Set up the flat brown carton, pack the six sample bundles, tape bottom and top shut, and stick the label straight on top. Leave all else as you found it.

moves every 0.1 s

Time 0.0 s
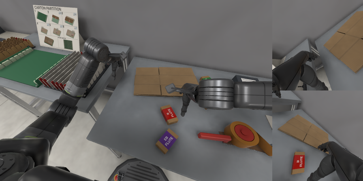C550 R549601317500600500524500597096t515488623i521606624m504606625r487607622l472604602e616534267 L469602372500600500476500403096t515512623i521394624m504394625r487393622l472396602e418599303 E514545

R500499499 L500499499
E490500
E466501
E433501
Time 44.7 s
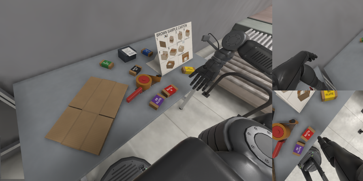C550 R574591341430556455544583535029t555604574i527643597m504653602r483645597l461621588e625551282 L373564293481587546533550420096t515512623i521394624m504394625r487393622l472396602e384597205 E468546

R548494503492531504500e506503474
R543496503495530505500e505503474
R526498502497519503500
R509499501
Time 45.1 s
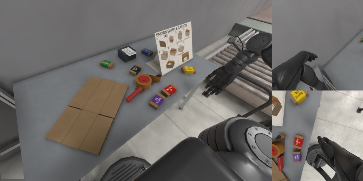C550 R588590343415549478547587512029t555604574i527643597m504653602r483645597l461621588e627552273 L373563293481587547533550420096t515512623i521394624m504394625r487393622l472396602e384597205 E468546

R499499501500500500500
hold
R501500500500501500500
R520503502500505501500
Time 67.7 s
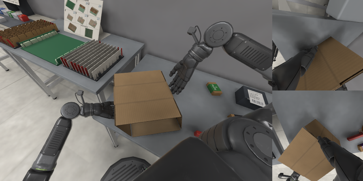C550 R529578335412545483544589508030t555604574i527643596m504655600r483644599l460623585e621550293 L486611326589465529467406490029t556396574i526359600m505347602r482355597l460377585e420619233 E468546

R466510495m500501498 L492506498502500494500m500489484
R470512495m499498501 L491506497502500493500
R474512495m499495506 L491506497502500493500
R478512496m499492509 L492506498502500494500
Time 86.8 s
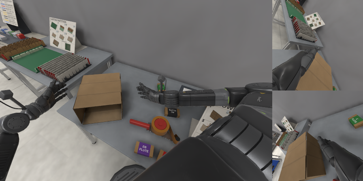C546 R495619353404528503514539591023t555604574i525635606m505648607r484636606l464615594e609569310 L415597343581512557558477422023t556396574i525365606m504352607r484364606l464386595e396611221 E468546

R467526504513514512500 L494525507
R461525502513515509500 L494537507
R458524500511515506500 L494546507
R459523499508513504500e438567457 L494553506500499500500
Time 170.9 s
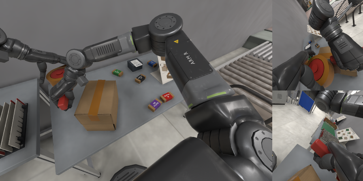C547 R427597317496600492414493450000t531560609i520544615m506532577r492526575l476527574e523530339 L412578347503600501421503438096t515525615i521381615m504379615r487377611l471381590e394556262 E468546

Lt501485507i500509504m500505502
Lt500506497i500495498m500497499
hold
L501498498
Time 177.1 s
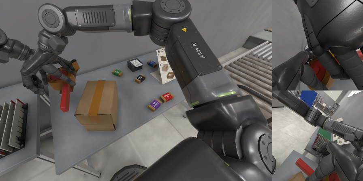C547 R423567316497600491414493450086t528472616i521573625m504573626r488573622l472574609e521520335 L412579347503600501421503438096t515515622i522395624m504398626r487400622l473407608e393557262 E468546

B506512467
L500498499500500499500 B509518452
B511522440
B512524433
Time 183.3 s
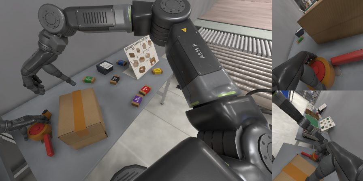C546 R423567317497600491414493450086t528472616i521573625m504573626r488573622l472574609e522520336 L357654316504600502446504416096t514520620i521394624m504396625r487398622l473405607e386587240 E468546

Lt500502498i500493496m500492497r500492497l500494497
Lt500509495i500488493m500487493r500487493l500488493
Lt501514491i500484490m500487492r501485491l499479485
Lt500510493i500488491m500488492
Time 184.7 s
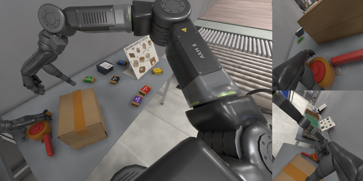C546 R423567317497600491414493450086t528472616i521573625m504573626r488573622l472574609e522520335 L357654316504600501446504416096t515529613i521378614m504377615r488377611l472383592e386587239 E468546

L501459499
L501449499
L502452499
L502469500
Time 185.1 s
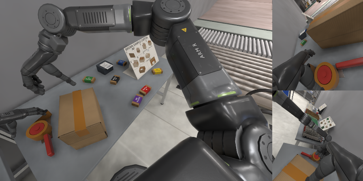C546 R423567317497600491414493450086t528472616i521573625m504573626r488573622l472574609e522520336 L357636316504600502446504416096t515529613i521378614m504377615r488377611l472382592e380582232 E468546

hold
L502499500
hold
hold
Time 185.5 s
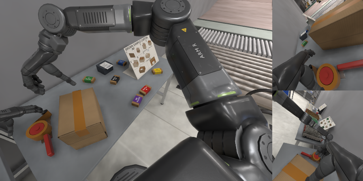C546 R423567317497600491414493450086t528472616i521573625m504573626r488573622l472574609e522520335 L357633316504600501446504416096t515529613i521378614m504377615r488377611l472382592e380581232 E468546

hold
hold
L502500499
hold
hold
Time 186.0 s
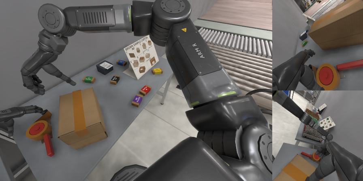C546 R423567317497600491414493450086t528472616i521573625m504573626r488573622l472574609e522520336 L358633316504600502446504416096t515529613i521378614m504377615r488377611l472382591e380582231 E468546

hold
Lt505497502i501498499
Lt533477507i502493496m500496500r500498499
Lt558447500i503490493m500486498r498494498l498498498
Lt560417482i504487491m500478493r496485492l494497497
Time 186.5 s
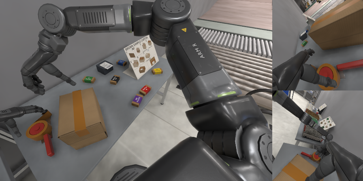C546 R423567317497600491414493450086t528472616i521573625m504573626r488573622l472574609e522520336 L358633316504600502446504416096t547509619i523372610m504371615r487374610l471382591e380582231 E468546

Lt529404462i504487490m500476488r496483489l490494493
Lt488416460i503489490r497488492l491497495
Lt476448474i502493493
Lt479476488m500497498r499497497l497498497
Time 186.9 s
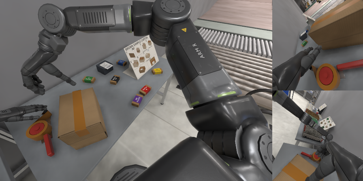C546 R423567317497600491414493450086t528472616i521573625m504573626r488573622l472574609e522520336 L357633316504600501446504416034t565401576i527357597m504348603r483357600l461379588e380582231 E468546

Lt488491496l498498497
Li498507508m500505505r501507506l503506507
Lm500503503
Li498507508l503506506
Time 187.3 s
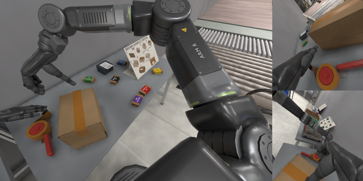C546 R423567317497600491414493450086t528472616i521573625m504573626r488573622l472574609e522520336 L358633316504600501446504416025t557396574i526361603m504350606r483362604l463384593e380582231 E468546

Lm500502501
hold
hold
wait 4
Rt535533502i503543493m500559494r496555490l490535488
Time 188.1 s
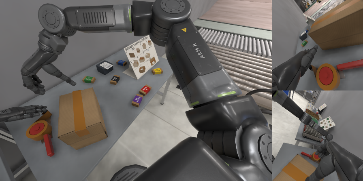C546 R423567317497600491414493450087t529472616i521573625m504574626r487574622l472575609e522520336 L358633316504600501446504416023t557396574i525365606m504352607r484364606l464387596e380582231 E468546

Rt555573489i505568474m500579478r495572476l488547478
Rt543606468i505559476
Rt497603457i503529480
Rt477567468i501508492m500508492l499506494
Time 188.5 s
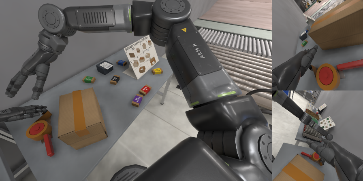C546 R423567317497600491414493450045t576585584i526639602m504651604r483644599l460621587e522520336 L358633316504600501446504416023t557396574i525365606m504352607r484364606l464387596e380582231 E468546

Rt475531485r500501498
Rt488510495i500504496
Rt493504499l500501499
Rl500501498
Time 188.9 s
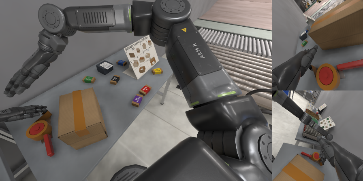C546 R423567317497600491414493450029t557603575i526641600m504653603r482645597l460624585e522520336 L358633316504600501446504416023t557396574i525365606m504352607r484364606l464387596e380582231 E468546

Ri499495505m500495505r501491509l503493507
Rl504491510
Rr501493507l503494506
Rm500499501l501499501
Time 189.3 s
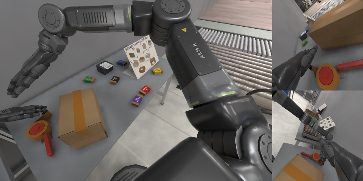C546 R423567317497600491414493450022t556604575i525634607m504648607r483636606l464614595e522520336 L358633316504600501446504416023t557396574i525365606m504352607r484364606l464387596e380582231 E468546

Ri500502498l500500499
hold
hold
hold
hold
Rl499503497
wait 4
R502499500
hold
hold
hold
Re499506502
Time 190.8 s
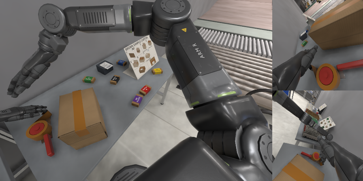C546 R423567317497600491414493450023t556604575i525635607m504648607r484636606l464613596e522520336 L358633316504600501446504416023t557396574i525365606m504352607r484364606l464386595e380582231 E468546

Re499513505
Re500522508
Re498525508
Re496524506
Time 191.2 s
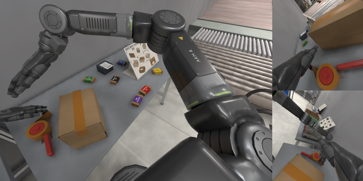C546 R423567317497600491414493450023t556604575i525635606m504648607r484636606l464613596e522528338 L358633316504600501446504416023t557396574i525365606m504352607r484364606l464386595e380581231 E468546

Re496524505
hold
hold
R502499499
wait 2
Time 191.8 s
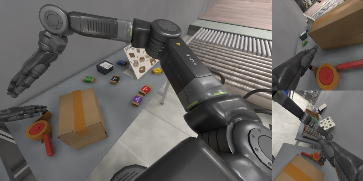C546 R423567317497600491414493450023t556604575i525635606m504648607r484636606l464613596e521533340 L357633316504600502446504416023t557396574i525365606m504352607r484364606l464386595e380582231 E468546

R509508504491511504500 L516492498500492491500
R516516507481522507500 L530485495501483482500
R520515508477526508500 L534482494501480478500
R518508506477526509500 L530481495501480477500e497509470
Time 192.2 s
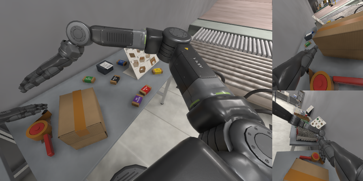C547 R427572318485595473406478476023t556604575i525635606m504648607r484636606l464613596e534541344 L368629315524597505465514407023t557396574i525365606m504352607r484364606l464386595e379586222 E468546

R516505505477526509500 L526481494500480477500
R514503505477526508500 L525482494500481477500
R513502504479524507500 L524483495501482479500
R513501504481523507500 L522484495501483481500
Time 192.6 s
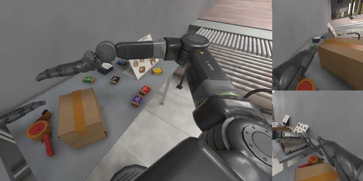C546 R432573320460579454408466521023t556604575i525635606m504648607r484636606l464613596e551544345 L379621313551584517498520402023t557396574i525365606m504352607r484364606l464386595e378589209 E468546

R511500503484519506500e519472494 L519486495500486484500
R508500501488512504500e511475495 L514490496500490488500
R506501499491508503500e508495498 L510493498501493491500
R505502499492508502500l500502498e509516501 L509495499500494493500
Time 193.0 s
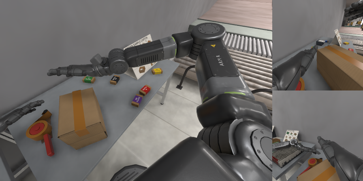C546 R435573321445567451418466546023t556604575i525635606m504648607r484636606l464613596e558537343 L385616313562573527518520404023t557396574i525365606m504352607r484364606l464386595e378590202 E468546

R505501500493508502500 L509494498500494493500
R505500501493508503500 L510494498500494493500
R506501501492509503500 L510494497500494493500
R508504501489513504500 L514493496500490489500
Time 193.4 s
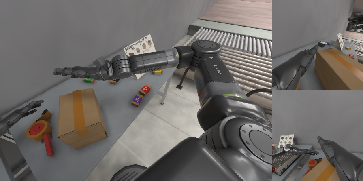C546 R436574321438561451424469557023t556604575i525635606m504648607r484636606l464613596e562552344 L388614312567568532528517405023t557396574i525365606m504352607r484364606l464386595e378590197 E468546

R510507501485518506500 L518491496501487485500
R511511501482521507500 L521492495501485483500
R512514502481523507500 L522493495500483482500e497488480
R511518501480523508500 L522496495500482481500e497486482
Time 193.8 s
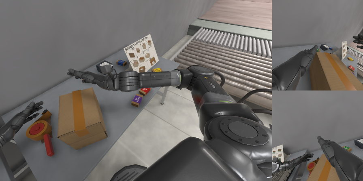C546 R440578323419542460449482584023t556604575i525635606m504648607r484636606l464613596e567577338 L397610311572550548552508415023t557396574i525365606m504352607r484364606l464386595e378587189 E468546

R509520500482521507500 L520498495501484482500e502497486
R507522499484518506500 L519500496501487483500e512518488
R506526499485518506500 L518503497501487484500e525539489
R507536499482521507500e495549465 L519508497501484482500e544559489
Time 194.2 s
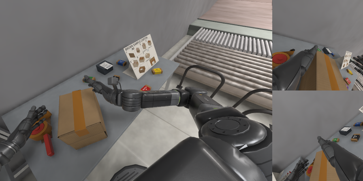C546 R443586324407528474473499596023t556604575i525635606m504648607r484636606l464613596e567597328 L404610310571533562567496426023t557396574i525365606m504352607r484364606l464386595e383593183 E468546

R508546498480523508500e495552456 L519514496500482480500e559566490
R507554498483519507500e498553443 L517519496500485483500
R505559498488513504500e502550433 L515522498500489488500
R504561500493507502500e507538434 L512525499500494494500
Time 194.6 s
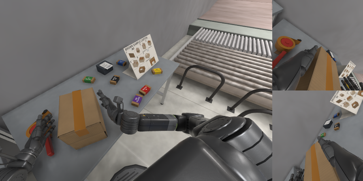C546 R445608325401514499502524597023t556604575i525635606m504648607r484636606l464613596e566618306 L411617309560515578579476444023t557396574i525365606m504352607r484364606l464386595e405616180 E468546

R503555500e507524446 L510523499500498498500
R502534500e504512468 L506515500
hold
hold
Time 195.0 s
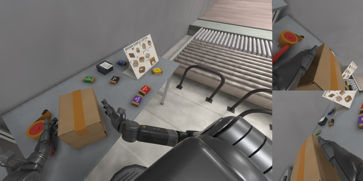C546 R446623325401513501504526597023t556604575i525635606m504648607r484636606l464613596e569625291 L414623309559514580580475445023t556396574i525365606m504352607r484364606l464386595e410619180 E468546

hold
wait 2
R499500501 L499500502
R498500502 L498500502
hold
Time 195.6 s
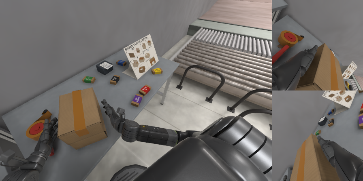C546 R446623325401513501504526597023t556604575i525635606m504648607r484636606l464613596e568625291 L414623309559514579580475445023t556396574i525365606m504352607r484364606l464386595e410619180 E468546

L499500501
hold
hold
R495500498500501500500 L505499503
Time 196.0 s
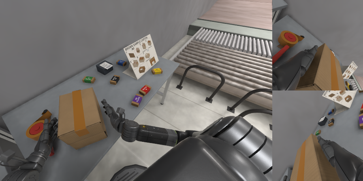C546 R446623325401513501504526597023t556604575i525635606m504648607r484636606l464613596e568625291 L413623309559514579580475445023t556396574i525365606m504352607r484364606l464386595e410619180 E468546

R490500495 L509499505500501500500
R487500493500501500500 L511500506
R487499493500501500500 L511500506500501500500
R487499493500501500500 L511500506
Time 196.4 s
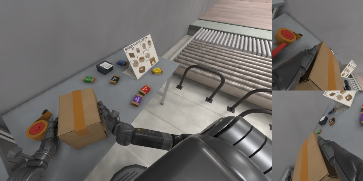C546 R440623322401513502506526596023t556604575i525635606m504648607r484636606l464614595e562628288 L418623311560514579579475444023t556396574i525365606m504352607r484364606l464386595e413621182 E468546

R488497494499501499500 L510497506499501500500
R492485498496501498500i500503496e486499509 L506485505496501498500i500499499l499498498
R495471500492500498500i501505495r501498502l499504496e485495521 L504471505493501496500i501498497r500501502l499496496
R495464503489499496500i501505494r501496504l498504496 L502463507490501494500i502496496r501503504l499496496
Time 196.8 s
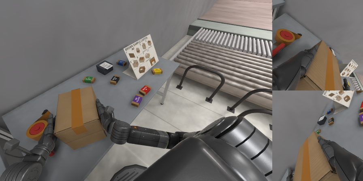C546 R438616322402518504510532594025t556604575i525639602m504648607r483639604l464617592e557628291 L419616313560518578578468447024t557396574i525362603m504352607r483361604l463383592e413622186 E468546

R495464505486498495500i502505494r501494505l498504496 L501463509487501493500i503495495r501505506l499496496
R494464508481498493500i501501499r502490508l498504496 L499464510482501491500i503495494r501509508l499497496
R493466510477499490500i500498502m501499501r502489508l501498502e456484534 L497467512478501489500i501500500r501508507l500502502e464480552
R492471511475498489500i499497503r502488509l502495505e453480533 L496472514476502488500i499503503m501500501r501502501l501504504e466475557
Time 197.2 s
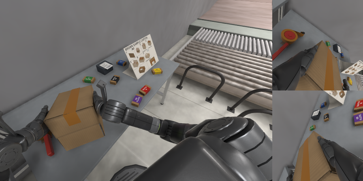C546 R436603326405531498516556581025t556604575i526639602m504648607r485637605l463618591e542624303 L418603317563531571573445459025t556396574i527360601m504352607r483361604l463382591e402618203 E468546

R491478511474498489500i499495505r501487509e458475534 L496478515475502487500i498504504r500499498e473473559
R491485512474498490500r500487509e469469536 L497484515475501487500i498503503r501498497l501503503
R492488513474498490500m499500500r499488509l500501499e477465537 L498488516475501487500i498500500r501501500
R492493513474498490500i499497503r498490508l499504496e483465533 L498494517475502487500r501504503l500503502
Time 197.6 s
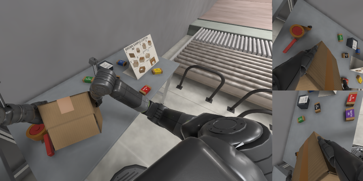C546 R434599330411542485526576560023t556604575i525636605m505648608r484635607l464615594e529611317 L415598321569542560562424481024t556396574i526362603m505352607r484360602l463382592e394607225 E468546

R491498514474499490500i499498501r498491507e486467529 L498499518475502487500i499500500r500504504e493470544
R491503515473499490500i500500499r498492507l500502498e487471522 L498505518475501487500r499506506e491466537
R490509514473499491500i501504495r499492507l500499501e487475516 L497510518475500487500r499508508l501502502e492464532
R490515514474499491500i502505495r500492506e489476514 L496516518476500487500i500501501m499500500r500510508e496465531
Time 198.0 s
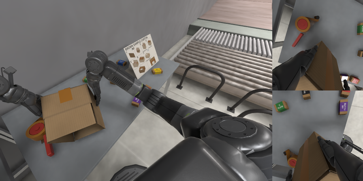C547 R431602337420549465542587525024t556604575i524638604m504648608r483637606l464616593e523598327 L412602328578549539546413516024t556396574i525362604m505352608r483362605l463384593e390592241 E468546

R490521513474500491500i503505495r500494505l500499501e489476512 L496522517477499487500r500512509l501501501e502468532
R491525513476501492500i504505495r501496502l500499500e489477510 L497527516478499488500i499500500r500511508e510472534
R492527511479501493500i500499501r502497502l500501499e487479507 L498527515481499489500e518478535
R495523506486501496500i498496504m501500500l499503497e492486505 L501523509488499493500r500509506l500501501
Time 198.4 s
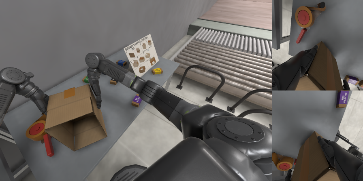C547 R429613342427547450555584498025t556604575i527640602m504648607r483639604l464617593e518588331 L410613334586546524533416543024t557396574i524363605m504352607r484364607l463385594e393580254 E468546

R498516502i498496504r503493505l499504496e500493504 L502516503r500508506
R505506502i498498502r503491507l498504496e510496506 L496507497r500507505l501501501
R513499503i497499501r502488509l499500500e514498506 L489501493501498499500r502505504l501501501
R518497507r500490508l501496504 L484498492r503502501
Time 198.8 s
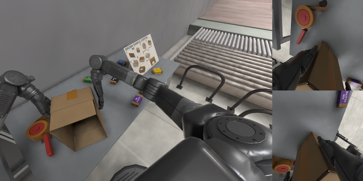C546 R432616344426545449554584496023t556604575i524636606m505648607r486629611l462620590e521586334 L406616332586545524532416545024t557396574i524363604m504352607r484370611l464386595e394580256 E468546

R518498508m499500500r498498502l501495505 L483497492r502496497
R512499505r498506496l501496504 L489498494r500494496
Rr498508494
Rr499506495 Lr499498498
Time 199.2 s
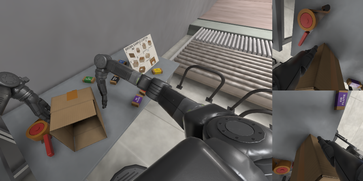C547 R436616346426545450554584495023t556604575i524636606m504648607r484634608l464615594e525587334 L402616331586545524531416545024t557396574i524363604m504352607r485364607l464387596e393579255 E468546

hold
hold
hold
L502499498
R501498498
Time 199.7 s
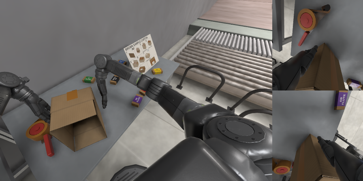C547 R435616346426545450554584495023t556604575i524636606m504648607r484636606l464615594e525587334 L403616331586545524531416545024t557396574i524363604m504352607r484364606l464387596e393579254 E468546

L501498498
L501498498
hold
hold
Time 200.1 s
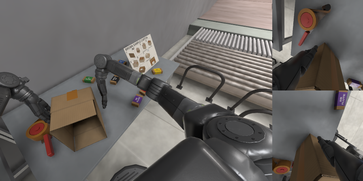C547 R436616346426545450554584495023t556604575i524636606m504648607r484636606l464615594e525587334 L403616330586545524531416545024t557396574i524363604m504352607r484364606l464387596e392579254 E468546

R503502494507500504500 L503501494508500504500
R506504488514499508500 L506504488517500508500
R507504484518499511500 L507505483521500510500
R507503484521499514500 L507503483525500511500
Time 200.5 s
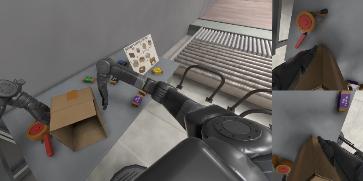C547 R437617342422545456546588510023t556604575i524636605m504648607r484636606l464615594e534592333 L404618327581548533540413528024t557396574i524363604m504352607r484364606l464387596e387588241 E468546

R507505485524499516500 L507504484528500512500
R507506485525500517500 L507505484529501513500
R507506485526500518500 L507505484529501513500
R507506485527500518500 L507505484529500513500
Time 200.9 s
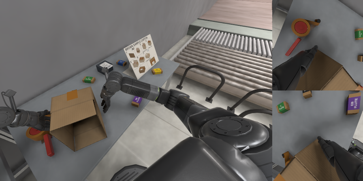C546 R439620337413539469526588539023t556604575i524636605m504648607r484636606l464615594e550601329 L406620322574546550555416496024t557396574i524363604m504352607r484364606l464387596e385598217 E468546

R507506485527501517500e533520479 L507505485529500513500e504515445
R507506485528503516500e527522475 L507505485529500513500e508513448
R506505485529503515500e521532462 L507506486528500512500
R505505485530504514500e514543444 L507506486528500512500
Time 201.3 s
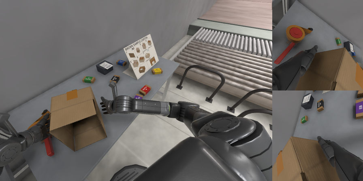C546 R441622331404525486506565576023t556604575i524636605m504648607r484636606l464615594e562611317 L408622316565533569571441461024t557396574i524363604m504352607r484364606l464387596e388604195 E468546

R506506486530505511500e510541437 L507506486527500512500
R508508484529506508500e508535435 L508507483526499511500
R508508483525505506500e505528434 L508508482522499509500
R505507489515504503500 L505506488513500505500
